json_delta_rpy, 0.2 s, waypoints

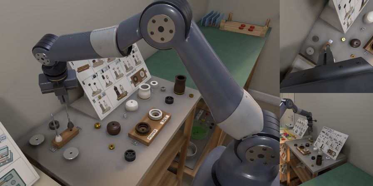R 659 112 173, 21 -17 -96, -64 -77 0, 5. Base. Camera 95 489 648, 45 -68 -58, -83 -55 1

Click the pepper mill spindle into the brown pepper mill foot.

{"arm": {"position": {"x": -25.2, "y": -15.7, "z": 21.3}, "rotation": {"roll": 0.0, "pitch": -0.1, "yaw": 0.0}, "grip": 0.00}, "base": {"forward": -0.2, "left": 0.0, "turn_left": 0.0}}
